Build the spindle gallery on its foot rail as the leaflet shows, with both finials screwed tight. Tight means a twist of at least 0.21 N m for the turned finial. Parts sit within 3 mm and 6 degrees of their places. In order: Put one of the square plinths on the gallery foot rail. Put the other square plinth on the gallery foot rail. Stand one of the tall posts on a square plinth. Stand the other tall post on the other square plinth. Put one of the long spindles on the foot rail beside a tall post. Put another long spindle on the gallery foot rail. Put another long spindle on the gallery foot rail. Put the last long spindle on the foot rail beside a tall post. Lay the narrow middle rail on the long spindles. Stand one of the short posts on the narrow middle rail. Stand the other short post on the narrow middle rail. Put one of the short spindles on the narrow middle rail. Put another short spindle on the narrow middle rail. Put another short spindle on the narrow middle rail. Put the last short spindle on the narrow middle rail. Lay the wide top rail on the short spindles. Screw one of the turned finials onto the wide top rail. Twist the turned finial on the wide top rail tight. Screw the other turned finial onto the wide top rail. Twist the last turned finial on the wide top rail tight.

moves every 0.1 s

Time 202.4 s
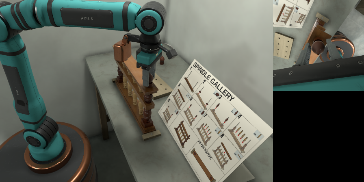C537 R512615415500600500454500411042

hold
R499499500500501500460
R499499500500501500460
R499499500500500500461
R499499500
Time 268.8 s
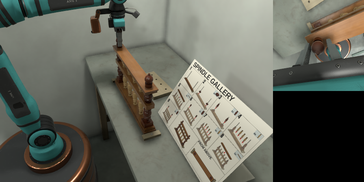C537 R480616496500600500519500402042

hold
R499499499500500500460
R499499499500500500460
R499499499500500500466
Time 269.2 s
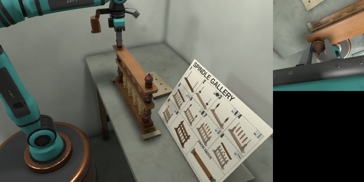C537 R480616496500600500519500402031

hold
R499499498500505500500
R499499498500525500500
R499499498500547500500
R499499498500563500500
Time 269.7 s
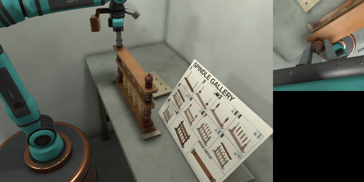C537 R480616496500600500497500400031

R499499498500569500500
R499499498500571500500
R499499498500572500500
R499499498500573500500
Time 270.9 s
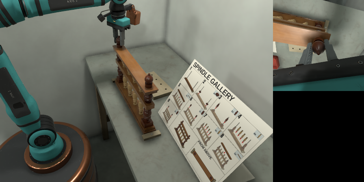C537 R480616496500600500435500576031

R499499498499573500500
R499499498499572500500
R499499498499572500500
R499499498499573500500
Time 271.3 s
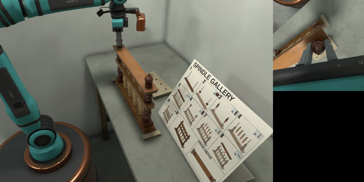C537 R480616496500600501510499600031

R499499498499573500500
R499499498499573500500
R499499498499572500500
R499499498499573500500
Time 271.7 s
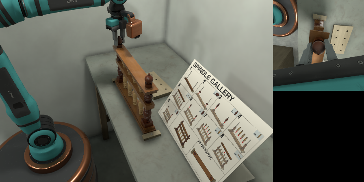C537 R480616496500600501579499561031

R499499498499571500500
R499499498499559500500
R499499498499545501500
R499499498500533501500
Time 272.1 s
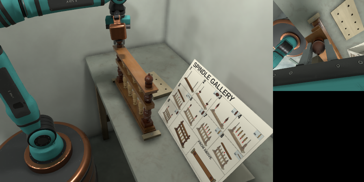C537 R480616496501600500600499497031

R499499498500528500500
R499499498500526500500
R499499498500525500500
R499499498500525500500
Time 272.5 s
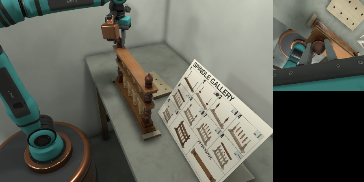C537 R480616496501600500596499471031

R499499498500524500500
R499499498500524500500
R499499498500525500500
R499499498500525500500
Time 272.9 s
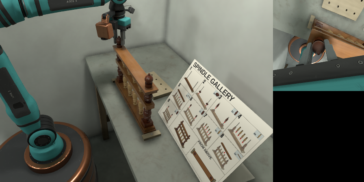C537 R480616496500600500582500443031

R499499498500525500500
R499499498500524500500
R499499498500518500500
hold
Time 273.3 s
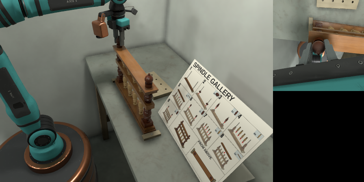C537 R480616496500600500565500424031

hold
hold
hold
R499499499
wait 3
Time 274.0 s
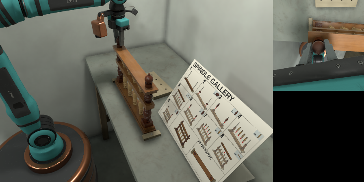C537 R480616496500600500562500422031

hold
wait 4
R499499499500500500514
R499499499500500500511
hold
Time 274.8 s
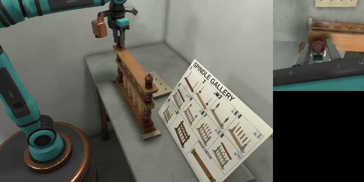C537 R480616496500600500562500422042

hold
R499499500500488500500
R499499499500466500500
R499499499500446500500
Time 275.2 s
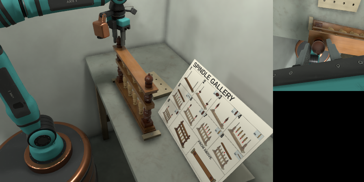C537 R480616496500600500572500430042

R499499499500434500500
R499499499500430500500
R499499499500428500500
R499499499500427500500
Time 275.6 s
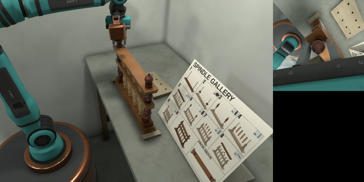C537 R480616496500600500600500509042

R499499500500427500500
R499499500500428500500
R499499500500428500500
R499499499500428500500
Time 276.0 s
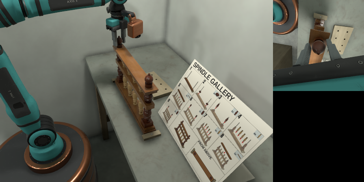C537 R480616496500600500562500579042

R499499499501427500500
R499499499501427500500
R499499500501427500500
R499499500500428500500
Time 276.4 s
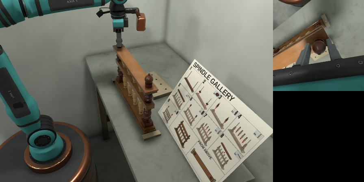C537 R480616496500600500494500600042

R499499500500428500500
R499499499500428500500
R499499499501444500500
R499499499501466500500
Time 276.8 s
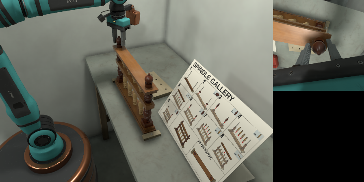C537 R480616496500600500422500563042

hold
hold
R499499500500499500500
hold
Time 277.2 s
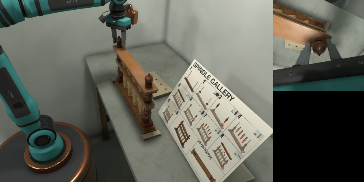C537 R480617496500600500418500557042

R499499500500500500460
R499499499500500500460
R499499499500500500490
R499499499500500500490
R499499499500506500490
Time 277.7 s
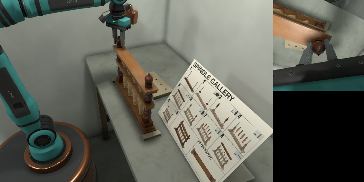C537 R480617496500600500418500557031

R499499499500525500500
R499499499500545500500
R500499499500559500500
R500499499500565500500
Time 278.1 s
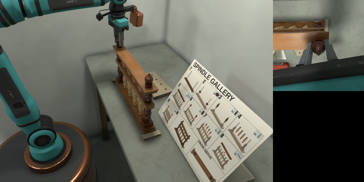C537 R480617496500600500453500588031

R500499499500567500500
R500499499500567500500
R500499498499567500500
R500499498499567500500
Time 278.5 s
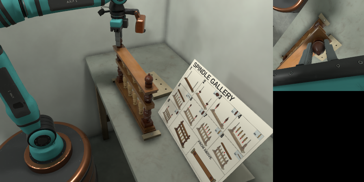C537 R480617496500600500526500597031

R500499498499568500500
R500499498499568500500
R500499498499568500500
R500499498499564500500
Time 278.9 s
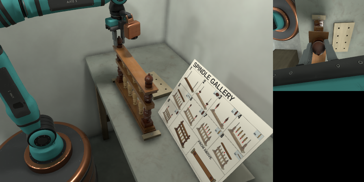C537 R480617497500600501585500552031

R500499498499555500500
R499499497499545500500
R499499497499539500500
R499499497500533500500
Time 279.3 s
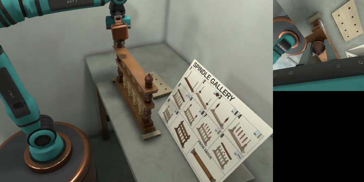C537 R480617496500600500600500504031

R499499498500523500500
hold
hold
hold
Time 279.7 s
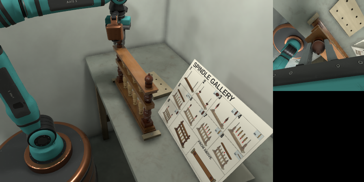C537 R480617496500600500599500489031

hold
R499499499500501500518
hold
hold
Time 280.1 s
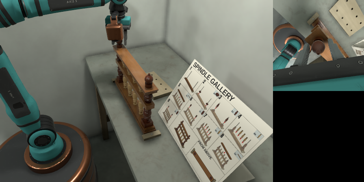C537 R480617496500600500599500489049

hold
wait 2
R499486500
R499472500500499500500
R499453499500492500500
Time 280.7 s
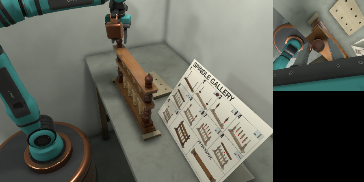C537 R480613496500600500599500489049

R499440498500483500500
R497431495500471500500
R496429491500461500500
R493432485500455500500
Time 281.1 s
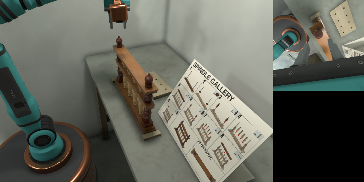C537 R480593495500600500599500515049

R490436479500453500500
R486444470500452500500
R483452462500452500500
R479463450500452500500
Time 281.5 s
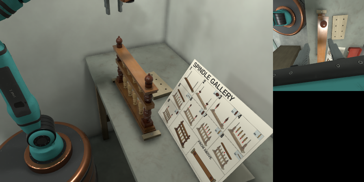C537 R476575487500600500577500564049

R475474441500452500500
R473488437500452500500
R473500438500452500500
R476514444499452500500
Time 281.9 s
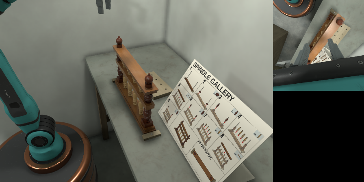C537 R469569468500600501533499594049

R480526453499452500500
R484537465499454500500
R488543475499458500500
R493541485500466500500
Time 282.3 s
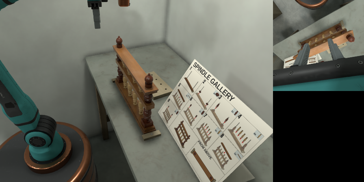C537 R464577455500600500488500599049

R496534492500475500500
R498522497500485500500
hold
hold
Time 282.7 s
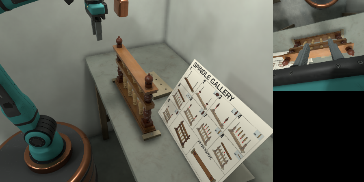C537 R463588453499600500461500592049

hold
hold
hold
hold
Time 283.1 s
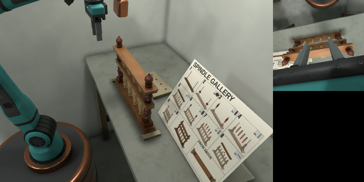C537 R463588453500600500460500592049

hold
hold
hold
hold
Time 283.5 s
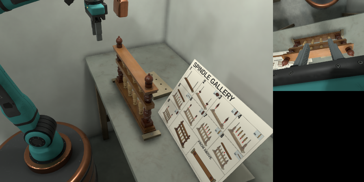C537 R463588453500600500460500592049

done
